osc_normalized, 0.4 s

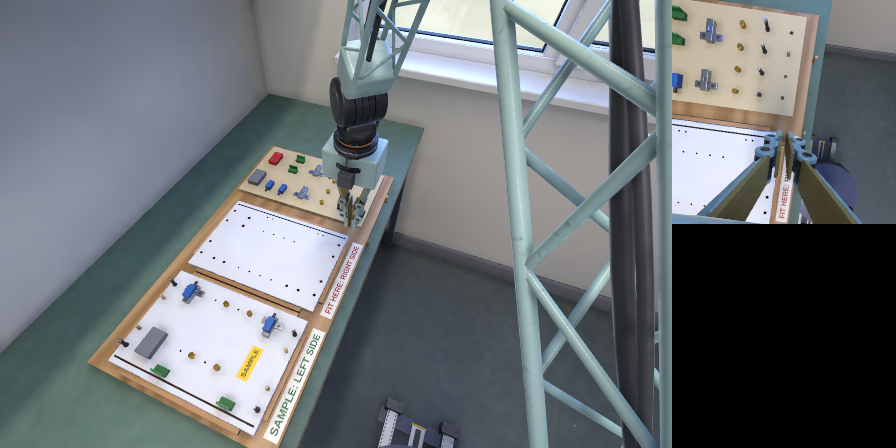R 569 405 106, 2 0 -100, 0 -100 0, 6. Camera 51 239 750, 59 24 -78, 38 -93 0

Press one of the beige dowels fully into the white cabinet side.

[-0.602, 0.071, -0.009, 0.000, 0.000, 0.000, 1.00]
